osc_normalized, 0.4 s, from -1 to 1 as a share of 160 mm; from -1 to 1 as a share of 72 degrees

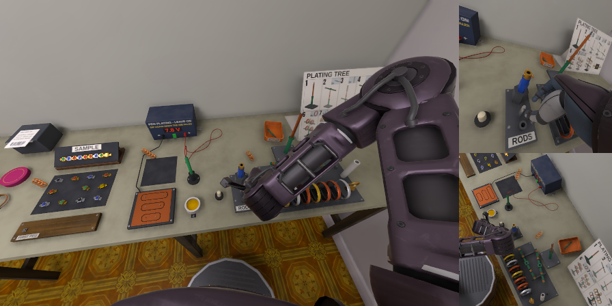R 380 -11 94, 11 29 -95, 94 -35 0, 11, tips 12 23 105, 13 56 106, 5 37 62, -8 34 55, -18 33 50. Base. Head 7 51. Camera 127 8 561, 63 8 -78, 13 -99 0

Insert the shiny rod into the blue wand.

[0.018, 0.043, -0.138, 0.000, 0.000, 0.000, 0.73, 0.000, 0.000, 0.000, 0.000, 0.000, 0.000, 0.000, 0.000, 0.000, 0.000, 0.000, 0.000, 0.000, 0.000, 0.000, 0.000, 0.000, 0.000, 0.000, 0.000]
